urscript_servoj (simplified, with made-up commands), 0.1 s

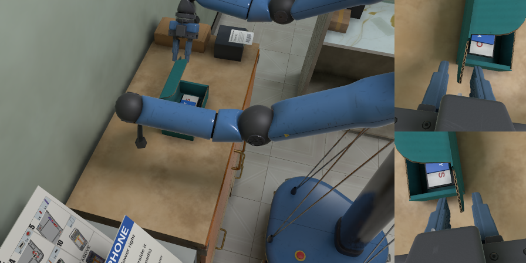R joints 4 51 43 35 -98 -90, 697 -134 133, -4 57 -82, 100 1 -4, 32. L joints 5 51 45 35 -99 -89, 697 137 134, -3 -58 -82, -100 0 4, 32. Torso joints 761. Base. Camera 379 818 1040, 16 -58 -80, -96 -27 1
right: servoj([0.0732, 0.8965, 0.7579, 0.6116, -1.7180, -1.5730])
right: rq_move(167)
left: servoj([0.0795, 0.8838, 0.7840, 0.6177, -1.7222, -1.5569])
left: rq_move(168)
set_torso([0.761])
set_base([0.000, 0.000, 0.0000])

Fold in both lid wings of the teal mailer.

right: servoj([0.0737, 0.9002, 0.7483, 0.6134, -1.7118, -1.5750])
left: servoj([0.0780, 0.8788, 0.7909, 0.6170, -1.7204, -1.5553])
